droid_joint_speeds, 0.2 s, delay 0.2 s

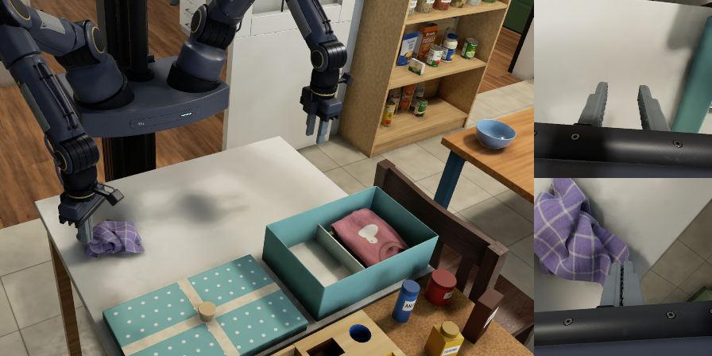R joints 31 48 20 90 -49 48 -25, 500 -339 69, 0 0 -100, 66 -75 0, 2. L joints -11 36 -24 90 -7 54 88, 509 277 194, 0 0 -100, 100 3 0, 35. Torso joints 563. Base. Camera 1465 -562 945, -66 48 -58, 53 84 10

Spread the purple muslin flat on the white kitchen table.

[-0.14, -0.23, -0.06, 0.08, 0.21, 0.10, 0.57, 0.97, 0.00, 0.00, 0.00, 0.00, 0.00, 0.00, 0.00, 0.69, 0.000, 0.000, 0.000, 0.00]
